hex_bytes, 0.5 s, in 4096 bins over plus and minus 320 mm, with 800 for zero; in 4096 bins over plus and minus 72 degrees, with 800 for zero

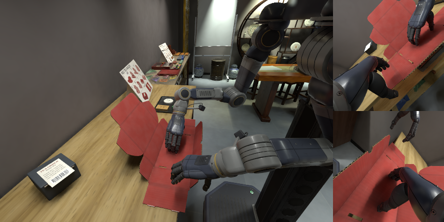R 32 502 563, -12 99 1, -21 -1 -98, 92, tips 15 -8 124, 20 100 125, 4 98 125, -13 100 122, -27 99 105. L 63 434 311, -13 99 6, 89 14 -44, 76, tips 14 -1 125, 21 -92 126, 4 -93 125, -12 -93 122, -27 -92 108. Base. Camera 1317, -2 49 87, 100 4 0

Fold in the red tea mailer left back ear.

8027FF7FF8008008001408008008008008008008008008008008008008008008007D67A380F7DC8157F047C8067D180680081280780080E800800807800803807806800800800
